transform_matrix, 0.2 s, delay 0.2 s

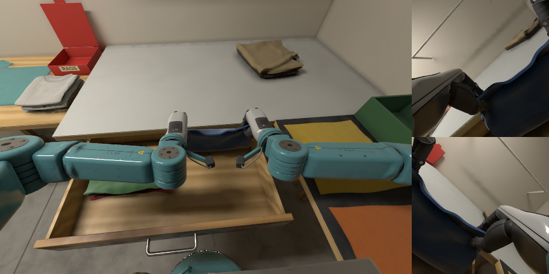R 518 -171 880, 52 0 -86, 86 0 52, 2, tips 17 33 125, 22 50 126, 7 51 126. L 523 37 881, 52 0 -85, -85 -1 -52, 2, tips 16 -33 126, 21 -49 125, 2 -50 125. Base. Head -5 52. Camera 170 -7 1289, 61 -5 -79, -9 -100 0
right matrix: -0.004 0.857 0.516 0.518 1.000 0.003 0.003 -0.171 0.001 0.516 -0.857 0.880; gripper: 0.002; thumb: 0.017 0.033 0.125; index: 0.022 0.050 0.126; middle: 0.007 0.051 0.126
left matrix: 0.006 -0.854 0.521 0.523 -1.000 -0.005 0.003 0.037 0.000 -0.521 -0.854 0.881; gripper: 0.002; thumb: 0.016 -0.033 0.126; index: 0.021 -0.049 0.125; middle: 0.002 -0.050 0.125
base: 0.000 0.000 0.000
head: -0.089 0.909

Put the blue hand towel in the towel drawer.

right matrix: -0.004 0.847 0.531 0.514 1.000 0.003 0.002 -0.170 0.000 0.531 -0.847 0.854; gripper: 0.000; thumb: 0.019 0.070 0.107; index: 0.018 0.025 0.113; middle: 0.005 0.038 0.118
left matrix: 0.006 -0.846 0.534 0.519 -1.000 -0.006 0.002 0.036 0.002 -0.534 -0.846 0.854; gripper: 0.000; thumb: 0.020 -0.073 0.106; index: 0.018 -0.026 0.112; middle: 0.005 -0.039 0.118
